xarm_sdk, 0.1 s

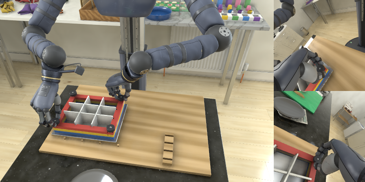R 578 -167 79, 0 1 -100, 98 -18 -1, 19, tips 15 29 124, 24 64 125, 7 63 125, -10 41 57, -22 41 52. L 422 38 76, 0 1 -100, 43 90 1, 18, tips 18 -29 125, 24 -61 125, 6 -63 125, -10 -42 57, -22 -41 51. Base. Camera 1074 203 635, -77 -12 -62, -14 99 -2
right.set_servo_cartesian([578.5, -166.6, 78.8, -179.6, -0.5, 79.5])
right.set_gripper_position(171)
right.move_thumb(14.7, 29.1, 123.9)
right.move_index(23.7, 63.7, 124.7)
right.move_middle(6.6, 63.0, 125.2)
right.move_ring(-9.7, 40.9, 57.2)
right.move_little(-21.6, 40.9, 52.0)
left.set_servo_cartesian([421.7, 37.9, 76.5, 179.3, -0.2, 154.4])
left.set_gripper_position(163)
left.move_thumb(17.6, -28.8, 124.6)
left.move_index(23.7, -61.2, 124.5)
left.move_middle(6.3, -63.2, 124.7)
left.move_ring(-9.8, -41.6, 56.5)
left.move_little(-21.7, -41.0, 51.2)
base.move(0.0, 0.0, 0.0)

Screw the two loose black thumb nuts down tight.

right.set_servo_cartesian([579.8, -167.5, 82.6, -179.9, -0.1, 52.0])
right.set_gripper_position(39)
right.move_thumb(18.6, 54.4, 114.7)
right.move_index(21.6, 52.5, 121.0)
right.move_middle(5.7, 48.6, 118.5)
right.move_ring(-10.5, 41.6, 56.7)
right.move_little(-21.4, 41.7, 50.6)
left.set_servo_cartesian([421.7, 31.8, 78.3, 180.0, -0.2, 126.4])
left.set_gripper_position(30)
left.move_thumb(16.0, -58.9, 113.6)
left.move_index(21.8, -51.0, 120.9)
left.move_middle(6.2, -52.4, 120.7)
left.move_ring(-10.6, -42.3, 55.9)
left.move_little(-21.2, -40.9, 51.2)
